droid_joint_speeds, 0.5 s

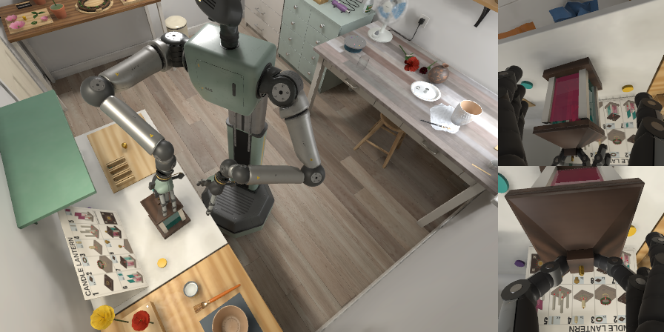R joints 97 15 -122 107 -68 -22 114, 521 -105 1027, 34 -14 -93, 39 92 0, 23, tips 0 -21 144, 23 80 145, 0 19 146, -23 77 145. L joints 24 41 -58 124 -55 -53 -14, 403 47 969, 35 -37 -86, 76 65 4, 126, tips 0 76 145, 23 -74 147, 0 -74 147, -23 -74 147. Torso joints 922. Base. Camera 819 434 2105, -49 -21 -84, -44 90 3

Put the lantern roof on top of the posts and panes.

[-0.07, -0.02, -0.03, -0.06, 0.04, -0.05, -0.03, 0.93, 0.000, 0.000, 0.000, 0.000, 0.000, 0.000, 0.000, 0.000, 0.000, 0.000, 0.000, 0.000, 0.00, 0.00, 0.00, 0.00, 0.00, 0.00, 0.00, 0.00, 0.000, 0.000, 0.000, 0.000, 0.000, 0.000, 0.000, 0.000, 0.000, 0.000, 0.000, 0.000, 0.000, 0.000, 0.000, 0.000]
